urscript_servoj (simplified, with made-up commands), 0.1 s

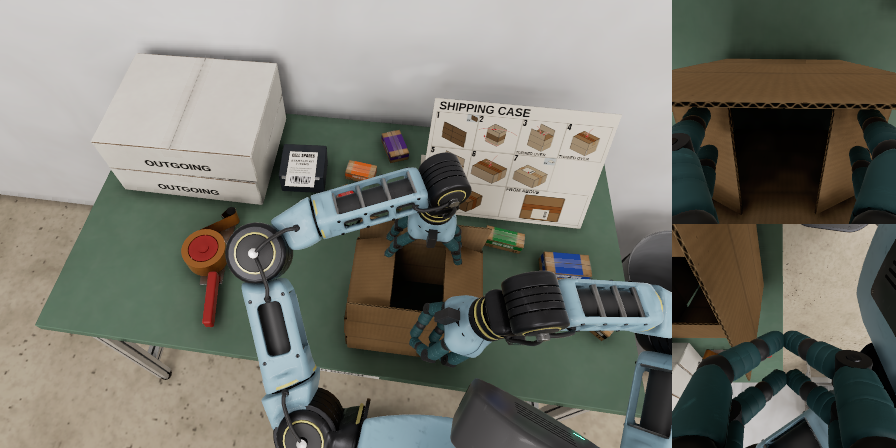R joints 103 12 -56 115 -69 89 105, 242 90 324, -5 47 -88, -99 -12 0, 0, tips 19 -7 131, 19 6 131, -19 9 131, -19 -5 130. L joints 121 35 -96 97 -64 98 -21, 442 117 255, 0 0 -100, 12 -99 0, 112, tips 19 66 131, 19 -66 131, -19 -66 131, -19 66 131. Torso joints 571. Base. Camera 0 157 1062, 48 15 -86, 25 -97 -2
right: servoj([1.7920, 0.2063, -0.9858, 2.0002, -1.2059, 1.5515, 1.8265])
right: rq_move(255)
right: set_thumb([0.019, -0.007, 0.131])
right: set_index([0.019, 0.006, 0.131])
right: set_middle([-0.019, 0.009, 0.131])
right: set_ring([-0.019, -0.005, 0.130])
left: servoj([2.1093, 0.6057, -1.6827, 1.6877, -1.1117, 1.7177, -0.3625])
left: rq_move(0)
left: set_thumb([0.019, 0.066, 0.131])
left: set_index([0.019, -0.066, 0.131])
left: set_middle([-0.019, -0.066, 0.131])
left: set_ring([-0.019, 0.066, 0.131])
set_torso([0.571])
set_base([0.000, 0.000, 0.0000])

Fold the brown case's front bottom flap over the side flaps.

right: servoj([1.7406, 0.2321, -1.0314, 2.0700, -1.2566, 1.5092, 1.8342])
right: set_thumb([0.019, -0.004, 0.130])
right: set_index([0.019, 0.002, 0.129])
right: set_middle([-0.019, 0.006, 0.130])
right: set_ring([-0.019, -0.003, 0.129])
left: servoj([2.0597, 0.6358, -1.7313, 1.7704, -1.1635, 1.6267, -0.3399])
left: set_thumb([0.019, 0.065, 0.131])
